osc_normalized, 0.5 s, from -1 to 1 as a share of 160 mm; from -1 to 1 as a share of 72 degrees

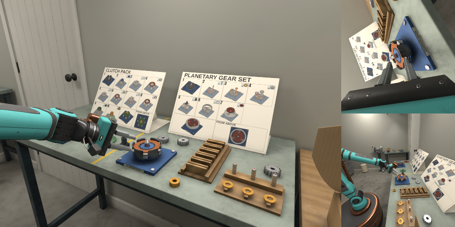R 608 28 81, 75 -46 -47, -40 24 -88, 32. Camera 104 -405 406, 83 45 -32, 47 -88 -1

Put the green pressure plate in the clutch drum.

[0.291, 0.465, 0.124, 0.258, 0.287, -0.112, -0.05]
